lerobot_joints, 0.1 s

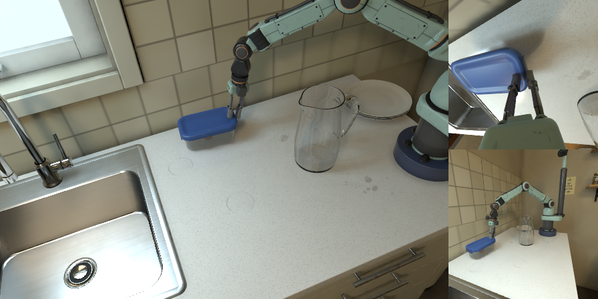R joints 40 57 2 69 -4 43 60, 426 -316 87, 18 -5 -98, -98 10 -19, 12. Camera 688 436 699, -20 -70 -69, -93 36 -9
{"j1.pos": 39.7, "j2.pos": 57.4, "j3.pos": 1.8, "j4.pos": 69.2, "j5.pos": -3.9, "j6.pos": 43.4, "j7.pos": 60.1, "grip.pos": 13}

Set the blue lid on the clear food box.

{"j1.pos": 38.0, "j2.pos": 54.8, "j3.pos": 0.5, "j4.pos": 75.1, "j5.pos": -2.6, "j6.pos": 36.4, "j7.pos": 59.1, "grip.pos": 0}
